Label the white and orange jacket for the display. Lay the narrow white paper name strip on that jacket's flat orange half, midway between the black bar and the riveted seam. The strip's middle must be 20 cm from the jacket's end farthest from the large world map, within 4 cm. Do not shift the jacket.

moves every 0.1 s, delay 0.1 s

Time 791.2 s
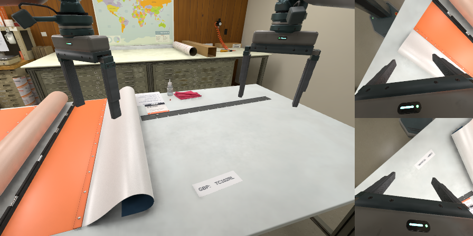C529 R564549363500600500413500549128e588500284 L448551351500600500413500549128e378496304 E529529

R501471498e498473502 L501471499e501471502
R501470498e498473503 L501470499e501471502
R500469498e498473503 L501469498e501471502
R500469498e498473503 L500469498e501470502
R500470498e498473503 L500469498e501470502
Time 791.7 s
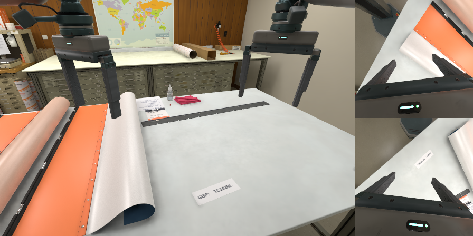C529 R564549363500600500413500549128e588500283 L449551351500600500413500549128e378496304 E529529

R500471498e498473503 L500470498e501470502
R501470498e498473502 L500469498e501470502
R501470498e498473502 L501470498e501471502
R501470498e498473502 L501470498e501471502
R501469498e498473503 L501470498e501471502
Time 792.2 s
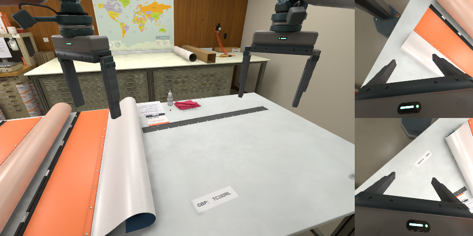C529 R564549363500600500413500549128e588500283 L448551351500600500413500549128e378496304 E529529

R500471498e498473503 L500471498e501471502
R500474498e500474502 L500474498e500472503
R500480498e501478502 L500480498e500477503
L501487498e500485503
hold
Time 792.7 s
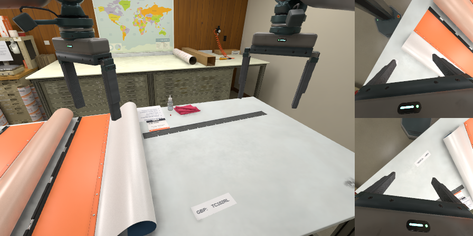C529 R564550364500600500413500549128e589500283 L448552351500600500413500549128e378496304 E529529

R501497498
hold
hold
hold
L500498498
L500498498500500500496
